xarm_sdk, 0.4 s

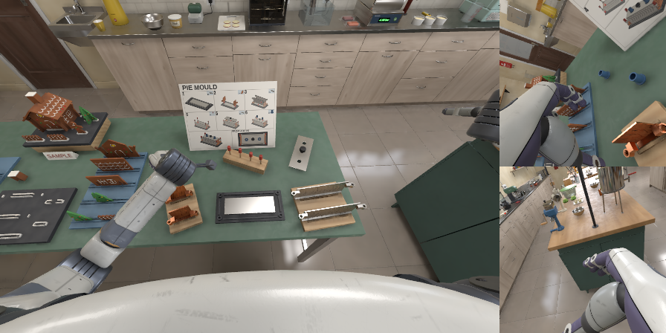R 429 -533 439, 76 -26 -60, -34 -94 -3, 96, tips 15 -12 123, 21 106 124, 4 106 125, -13 107 122, -28 104 102. L 484 260 178, -5 42 -91, -95 -31 -9, 80, tips 15 2 124, 23 -91 125, 6 -95 125, -10 -40 67, -22 -39 60. Base. Head -3 55. Camera 122 -4 725, 57 -3 -82, -5 -100 0
right.set_servo_cartesian([429.4, -533.2, 438.6, -176.9, -53.4, -22.4])
right.set_gripper_position(850)
right.move_thumb(14.9, -12.0, 123.1)
right.move_index(21.1, 105.6, 124.2)
right.move_middle(3.9, 106.3, 125.3)
right.move_ring(-12.6, 106.7, 121.6)
right.move_little(-28.1, 104.4, 102.2)
left.set_servo_cartesian([483.6, 260.4, 178.1, -174.0, 24.5, -69.3])
left.set_gripper_position(711)
left.move_thumb(15.1, 2.0, 124.3)
left.move_index(23.2, -91.3, 125.5)
left.move_middle(5.9, -95.3, 125.3)
left.move_ring(-9.7, -39.9, 66.6)
left.move_little(-21.5, -38.9, 60.0)
base.move(0.0, 0.0, 0.0)
head.move(-2.9, 55.1)

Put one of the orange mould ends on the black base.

right.set_servo_cartesian([429.5, -533.1, 438.6, -176.9, -53.4, -22.4])
left.set_servo_cartesian([483.0, 260.3, 113.3, -174.1, 24.5, -70.5])
left.set_gripper_position(409)
left.move_thumb(15.1, -16.5, 124.5)
left.move_index(23.9, -73.3, 125.5)
left.move_middle(5.8, -76.2, 125.4)
left.move_ring(-9.8, -39.8, 66.7)
left.move_little(-20.5, -38.4, 59.9)
base.move(0.0, 0.1, 0.0)
head.move(-3.0, 55.0)
